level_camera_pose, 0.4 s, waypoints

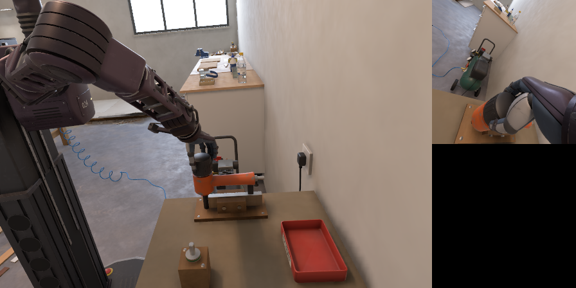R -76 351 657, 0 100 -1, 44 1 90, 49, tips 13 9 105, 18 70 105, 2 71 105, -11 66 102, -23 66 91. Base. Camera 524, -4 41 91, 100 9 0
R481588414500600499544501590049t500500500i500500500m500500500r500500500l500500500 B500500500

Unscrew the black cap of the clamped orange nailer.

R481587414500600500505500600034t500533491i499480497m501489498r500496499
